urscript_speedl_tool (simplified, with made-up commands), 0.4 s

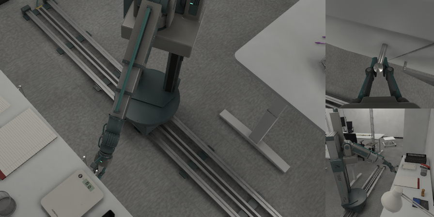R -159 1720 584, -27 81 -51, -88 0 47, 12. Base. Camera 2324, 8 87 49, 100 -9 0

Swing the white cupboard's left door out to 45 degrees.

speedl(in_tool([-0.011, -0.007, -0.008, -0.01, 0.00, 0.02]), a=5)
rq_move(255)
set_base([0.000, 0.000, 0.000])
